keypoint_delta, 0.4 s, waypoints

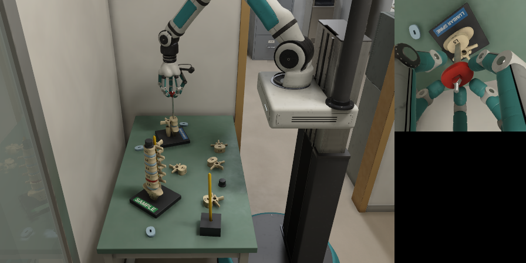R -121 692 1509, -1 100 -1, -93 -1 -36, 36, tips 0 -39 146, 29 -10 146, 12 16 146, -11 15 147, -29 -9 147. Base. Camera 1679, 0 51 86, 100 0 0

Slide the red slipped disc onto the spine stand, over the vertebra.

R521514507457506485466489489t500500500i498501499m500500500r500498500l502501499 B500500500
